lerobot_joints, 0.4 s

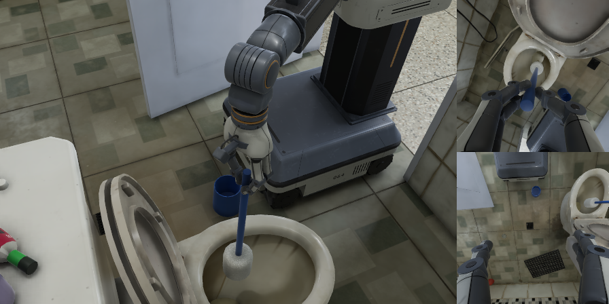R joints -25 105 202 0 -105 -65, 593 86 935, 0 0 -100, 0 100 0, 126, tips 0 -75 146, 12 74 147, -12 74 147. L joints 36 86 169 -3 -80 79, 542 543 732, 6 11 -99, 43 -90 -7, 3, tips 0 10 145, 12 -11 146, -12 -9 146. Torso joints 506. Camera 758 972 1377, -25 -60 -76, -92 39 0
{"right_j1.pos": -25.2, "right_j2.pos": 105.4, "right_j3.pos": 201.6, "right_j4.pos": 0.0, "right_j5.pos": -105.5, "right_j6.pos": -64.7, "right_grip.pos": 100, "right_thumb_x.pos": 0.0, "right_thumb_y.pos": -74.9, "right_thumb_z.pos": 145.6, "right_index_x.pos": 11.5, "right_index_y.pos": 73.6, "right_index_z.pos": 146.7, "right_middle_x.pos": -11.5, "right_middle_y.pos": 73.6, "right_middle_z.pos": 146.7, "left_j1.pos": 36.1, "left_j2.pos": 86.2, "left_j3.pos": 169.5, "left_j4.pos": -2.8, "left_j5.pos": -79.7, "left_j6.pos": 79.4, "left_grip.pos": 2, "left_thumb_x.pos": 0.0, "left_thumb_y.pos": 10.2, "left_thumb_z.pos": 144.6, "left_index_x.pos": 11.5, "left_index_y.pos": -10.5, "left_index_z.pos": 146.5, "left_middle_x.pos": -11.5, "left_middle_y.pos": -8.9, "left_middle_z.pos": 146.0, "t1.pos": 505.5}

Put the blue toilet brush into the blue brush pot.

{"right_j1.pos": -25.2, "right_j2.pos": 105.4, "right_j3.pos": 201.5, "right_j4.pos": 0.0, "right_j5.pos": -105.5, "right_j6.pos": -64.7, "right_grip.pos": 100, "right_thumb_x.pos": 0.0, "right_thumb_y.pos": -74.9, "right_thumb_z.pos": 145.6, "right_index_x.pos": 11.5, "right_index_y.pos": 73.6, "right_index_z.pos": 146.8, "right_middle_x.pos": -11.5, "right_middle_y.pos": 73.6, "right_middle_z.pos": 146.8, "left_j1.pos": 30.6, "left_j2.pos": 91.4, "left_j3.pos": 104.2, "left_j4.pos": -3.5, "left_j5.pos": -85.7, "left_j6.pos": 87.6, "left_grip.pos": 0, "left_thumb_x.pos": 0.0, "left_thumb_y.pos": -11.6, "left_thumb_z.pos": 132.5, "left_index_x.pos": 11.5, "left_index_y.pos": 8.3, "left_index_z.pos": 137.6, "left_middle_x.pos": -11.5, "left_middle_y.pos": 7.0, "left_middle_z.pos": 137.7, "t1.pos": 505.6}
